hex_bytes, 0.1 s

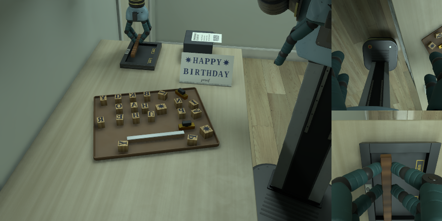R -104 573 1203, 0 100 3, 99 0 -13, 8, tips 19 -12 129, 19 11 130, -19 12 130, -19 -12 130. L 285 303 535, 0 100 0, -88 0 47, 112, tips 19 66 131, 19 -66 131, -19 -66 131, -19 66 131. Base. Camera 629, 0 61 79, 100 -1 0

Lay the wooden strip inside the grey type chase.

7FA8018367F7823807FFF800800800800800800800800800800800800800800800800800800000800800800800800800800800800800800800800800800
